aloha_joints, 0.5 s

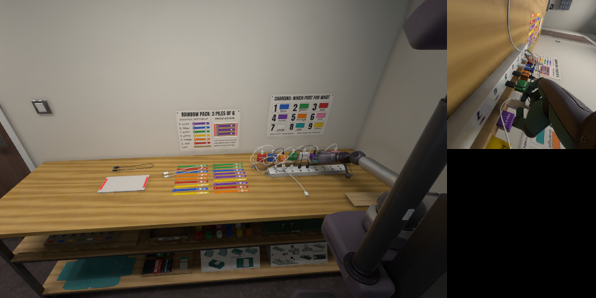R joints 63 113 94 84 113 -36 57, 694 -41 93, 86 9 -50, -11 99 0, 5, tips 19 32 107, 19 60 108, 6 45 63, -10 43 55, -22 42 50. Torso joints 723. Base. Camera -382 535 823, 85 1 -52, 0 -100 0
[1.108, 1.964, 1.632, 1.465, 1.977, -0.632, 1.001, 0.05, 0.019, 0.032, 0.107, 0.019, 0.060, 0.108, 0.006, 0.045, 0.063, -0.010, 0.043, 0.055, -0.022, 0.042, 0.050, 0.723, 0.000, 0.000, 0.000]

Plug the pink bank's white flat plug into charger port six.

[1.106, 1.953, 1.563, 1.442, 2.048, -0.576, 0.931, 0.00, 0.019, 0.040, 0.102, 0.020, 0.051, 0.103, 0.006, 0.045, 0.063, -0.010, 0.044, 0.055, -0.022, 0.042, 0.050, 0.719, 0.000, 0.000, 0.000]
